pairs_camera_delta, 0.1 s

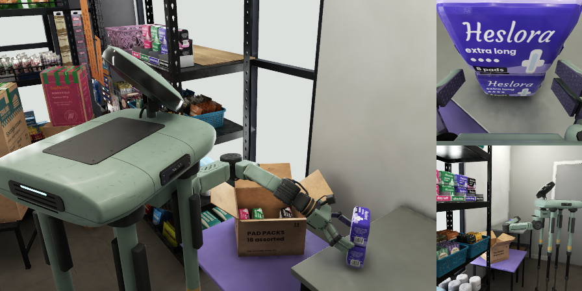R 425 291 1152, 82 57 -9, -36 38 -85, 119. Base. Camera 1641, -2 -92 -40

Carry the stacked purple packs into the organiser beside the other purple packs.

position x=+17 y=+5 z=-4 rotation rx=+0.0 ry=+0.0 rz=-0.1 | base forward=+0 left=+0 turn_left=+0.0
